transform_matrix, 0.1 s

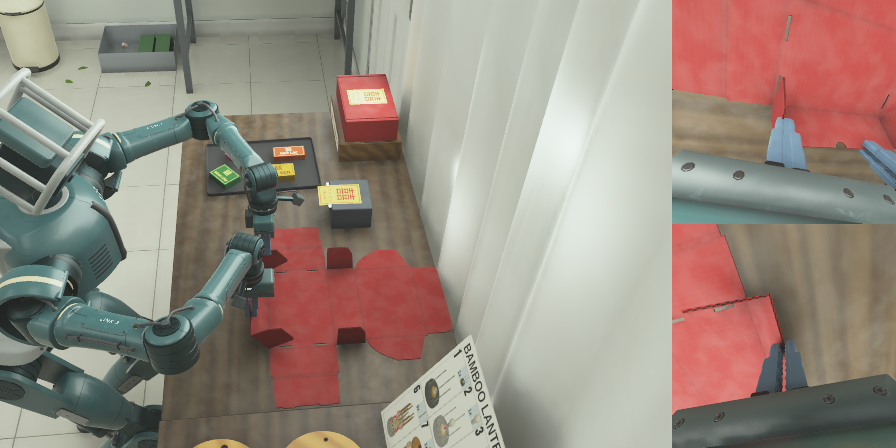R 442 -87 68, -1 -1 -100, -100 -2 1, 6. L 477 83 93, 2 -18 -98, 1 -98 18, 0. Base. Camera 536 -1081 1341, 7 71 -71, 100 -6 3
right matrix: 0.021 -1.000 -0.008 0.442 -1.000 -0.020 -0.013 -0.087 0.013 0.008 -1.000 0.068; gripper: 0.006
left matrix: 1.000 0.007 0.023 0.477 0.011 -0.984 -0.176 0.083 0.021 0.177 -0.984 0.093; gripper: 0.000
base: 0.000 0.000 0.000

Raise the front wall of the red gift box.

right matrix: 0.016 -1.000 -0.004 0.448 -1.000 -0.016 -0.007 -0.086 0.007 0.005 -1.000 0.062; gripper: 0.000
left matrix: 1.000 0.010 0.005 0.477 0.010 -0.985 -0.173 0.083 0.004 0.173 -0.985 0.079
